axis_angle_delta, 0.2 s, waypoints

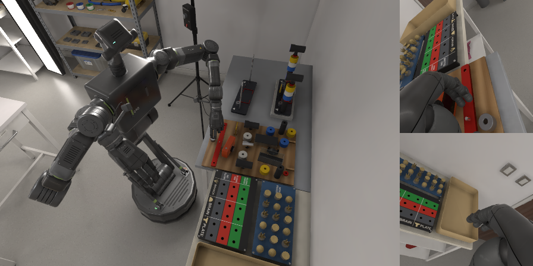R 381 -307 449, 0 0 -100, 100 0 0, 96, tips 15 -12 123, 21 106 124, 4 106 125, -13 107 122, -28 104 102. L 357 187 84, 0 0 -100, -53 85 0, 46, tips 15 -16 124, 24 -77 125, 7 -77 126, -10 -40 66, -21 -39 59. Base. Camera 770 -511 1126, -36 50 -79, 84 54 -5

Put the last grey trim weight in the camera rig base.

right position: 0.0 0.0 0.0; rotation: -0.62 -0.78 -0.03 0.1
left position: 0.0 -0.1 -0.7; gripper: 4.6; thumb: 0.0 0.0 0.0; index: 0.0 0.0 0.0; middle: 0.0 0.0 0.0; ring: 0.0 0.0 -0.1; little: 0.0 0.0 0.0
base: 0.0 0.0 0.0
